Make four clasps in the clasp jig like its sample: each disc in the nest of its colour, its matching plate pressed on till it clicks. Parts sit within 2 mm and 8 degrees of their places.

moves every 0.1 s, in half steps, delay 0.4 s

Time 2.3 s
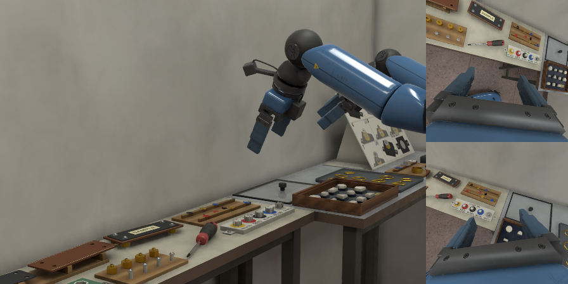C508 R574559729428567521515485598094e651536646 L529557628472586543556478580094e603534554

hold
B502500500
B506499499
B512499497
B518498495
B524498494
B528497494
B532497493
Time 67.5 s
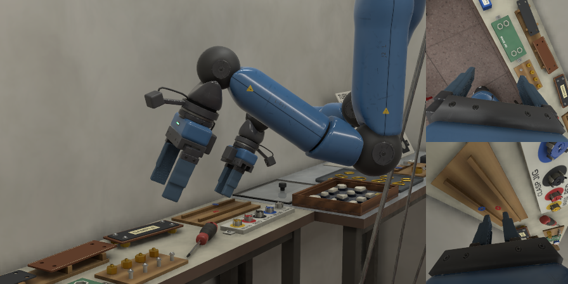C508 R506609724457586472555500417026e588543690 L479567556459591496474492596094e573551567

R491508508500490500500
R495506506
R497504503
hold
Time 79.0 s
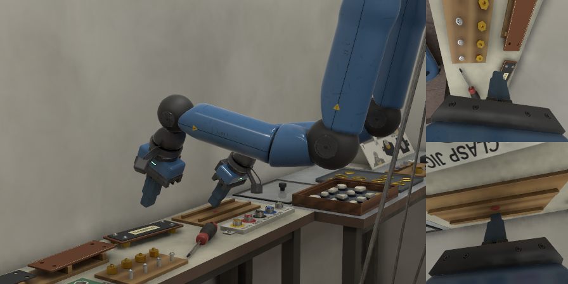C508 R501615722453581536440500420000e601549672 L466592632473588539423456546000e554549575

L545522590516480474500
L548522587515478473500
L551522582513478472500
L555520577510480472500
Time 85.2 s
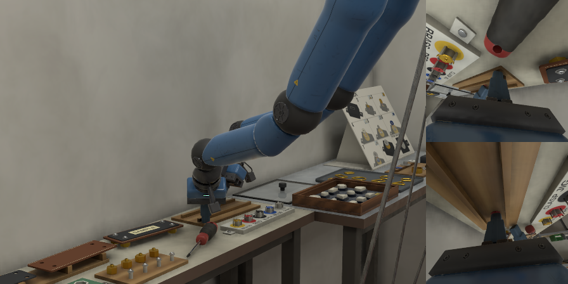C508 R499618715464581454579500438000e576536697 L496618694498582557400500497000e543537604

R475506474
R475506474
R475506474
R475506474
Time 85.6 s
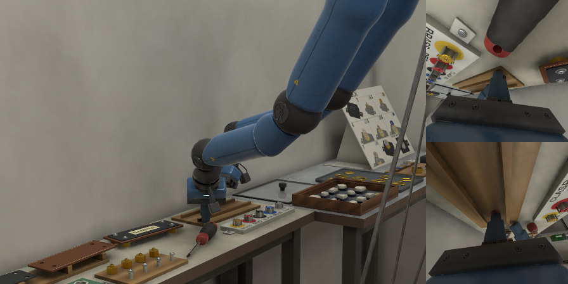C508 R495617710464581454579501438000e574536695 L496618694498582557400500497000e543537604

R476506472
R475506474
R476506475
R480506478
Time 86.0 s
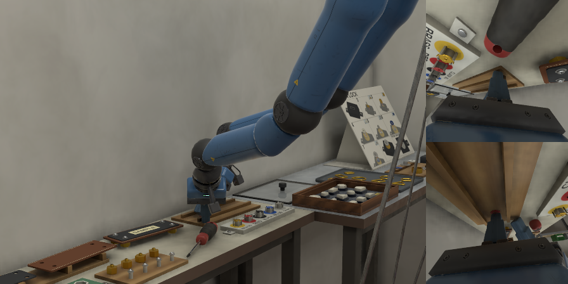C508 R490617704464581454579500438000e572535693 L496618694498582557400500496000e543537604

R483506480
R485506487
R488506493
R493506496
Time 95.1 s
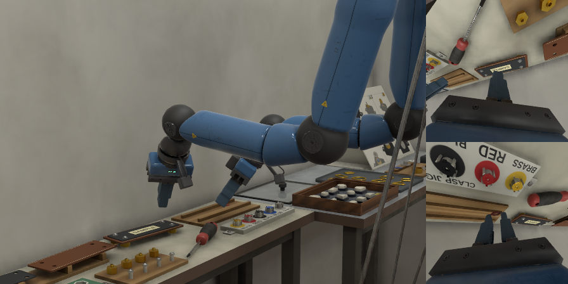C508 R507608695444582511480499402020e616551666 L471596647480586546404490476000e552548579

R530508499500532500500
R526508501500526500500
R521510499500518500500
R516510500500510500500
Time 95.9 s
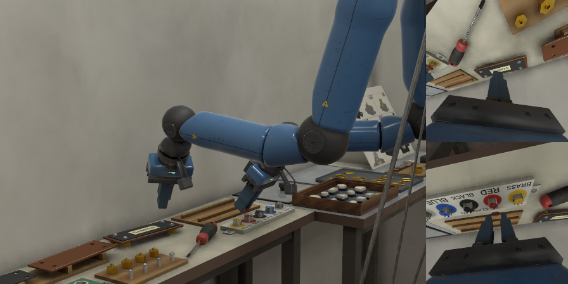C508 R520611695453582533442500419020e625550664 L471596647479586546404490476000e552548579

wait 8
R501500498
R503498497
hold
hold
hold
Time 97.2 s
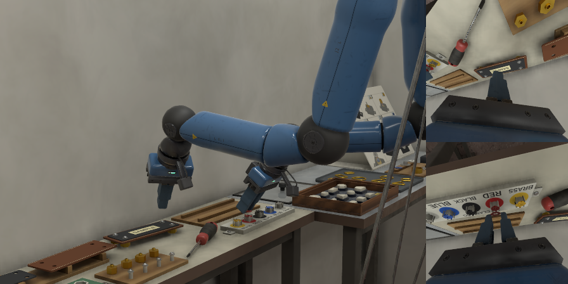C508 R520612695453582533442500419020e626550664 L471596647479586546404490476000e552548579

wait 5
R500504500500498500500
R499508502500496500500
R499510502500496500500
R498508499500496500500
R500506500
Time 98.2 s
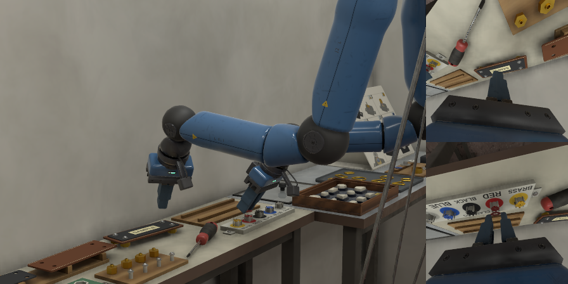C508 R521611695453582533442500419020e626550664 L471596647479586546404490476000e552548579

R500502500500500500506
hold
hold
R500500500
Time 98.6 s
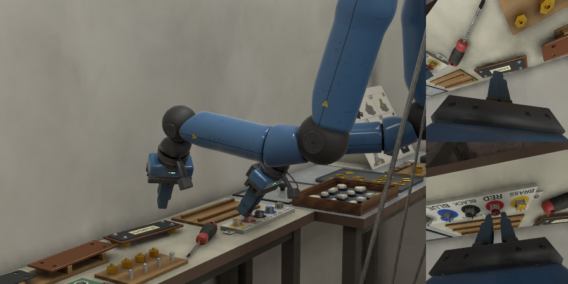C508 R520613695452582531445500417020e626550664 L471596647479586546404490476000e552548579

hold
hold
hold
hold
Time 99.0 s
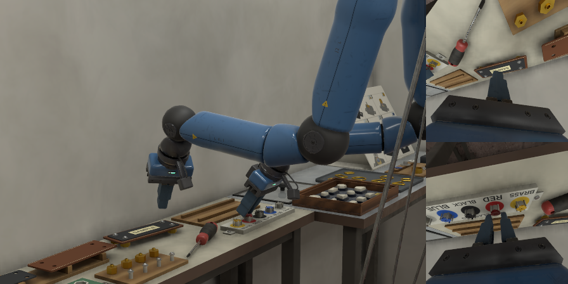C508 R520614695453582531444500417026e626550664 L471596647479586546404490476000e552548579

R503494500
R504490498500502500500
R504490498500504500500
R504492498500506500500
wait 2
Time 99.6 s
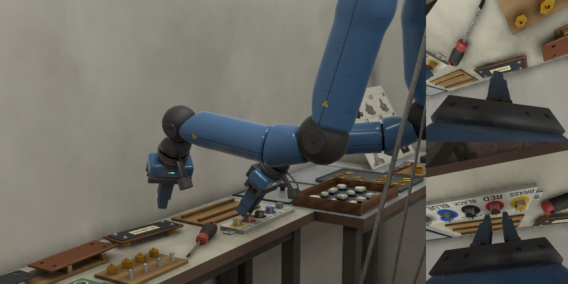C508 R521613695453582532444500417026e626550664 L471596647479586546404490476000e552548579

hold
R500500500500500500484
hold
hold
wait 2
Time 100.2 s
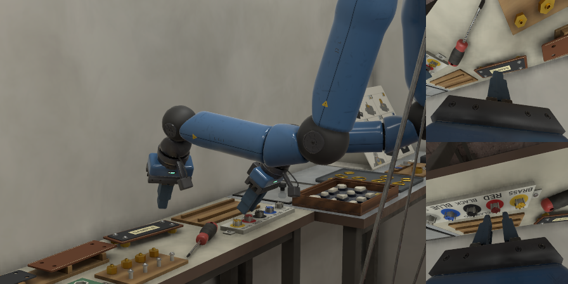C508 R521612695454582533442500419026e626550664 L471596647479586546404490476000e552548579

hold
R500500500
R500504500
R500506500
R500506500
R500506500
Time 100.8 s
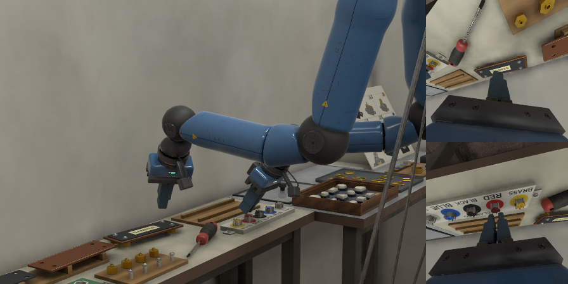C508 R521612695454582533442500419009e626550664 L471596647479586546404490476000e552548579

R501508498
R501512498
R501516498
R500520500
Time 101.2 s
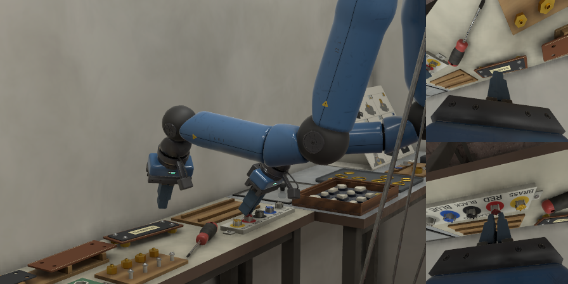C508 R521613695453582533442500419009e626550664 L471596647479586546404490476000e552548579

R500522500
R502524501
hold
hold
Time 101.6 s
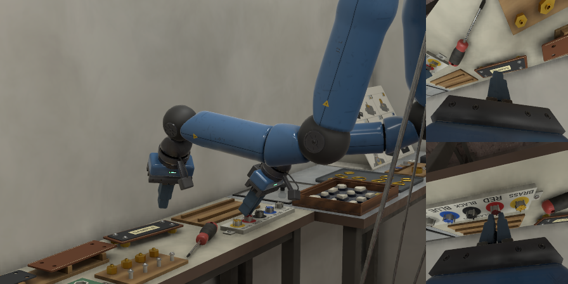C508 R521613695453581534442500419009e626550664 L472596647479586546404490476000e552548579

R500506500
R502486501498500496540
R503464503497500495540
R508446506495500493540
R521436518494500492540
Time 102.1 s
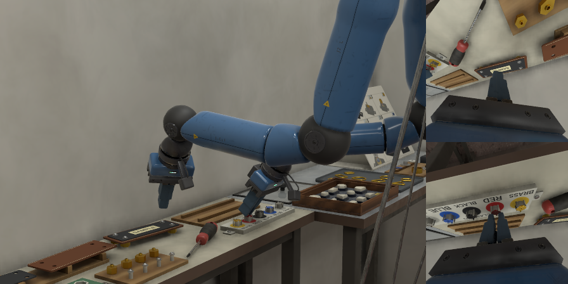C508 R521613695453581534442500419009e626550664 L472596647479586546404490476000e552548579

R533430530495500491540 L501498498
R534436534495500491530
R530450530494500492500
R520466522495502493500
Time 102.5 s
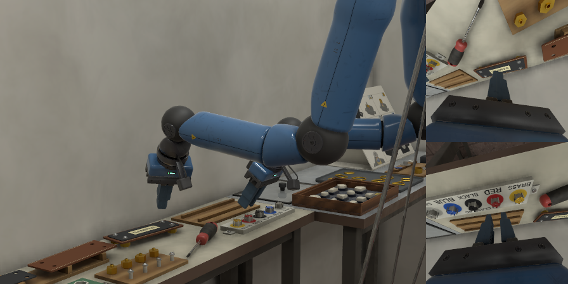C508 R523603697457585531442500419041e627550664 L471596647479586546404490476000e552548579

R513476513
R505486507500500497500
R503494503
R502496501
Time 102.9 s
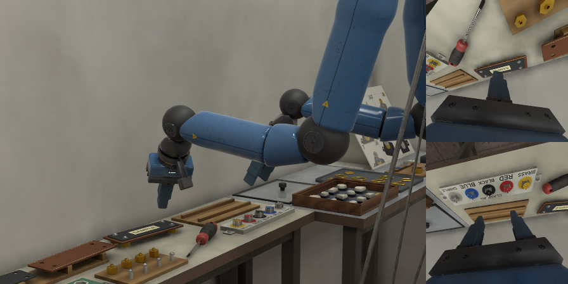C508 R530592703462589527441500419071e627550662 L471596647479586546404490476000e552548579

hold
hold
hold
hold
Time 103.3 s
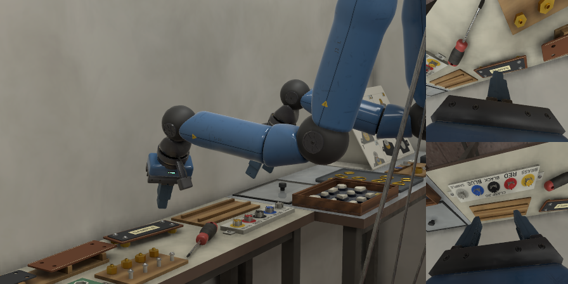C508 R531590704463589527442500419071e626550662 L471596647479586546404490476000e552548579

hold
hold
hold
hold
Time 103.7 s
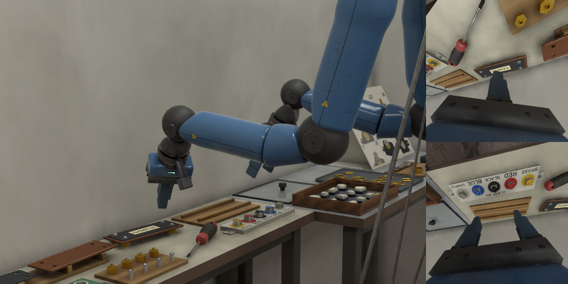C508 R531590704464589527441500419071e627550662 L471596647479586546404490476000e552548579

hold
hold
hold
hold
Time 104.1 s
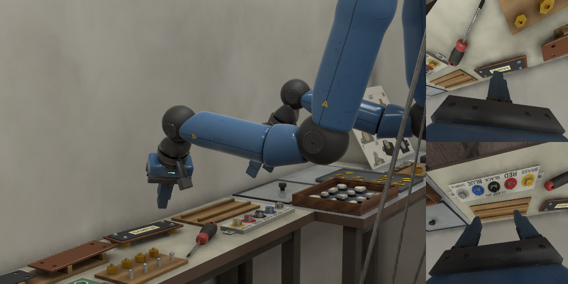C508 R531590704464589527441500419071e627550662 L471596647479586546404490476000e552548579

done
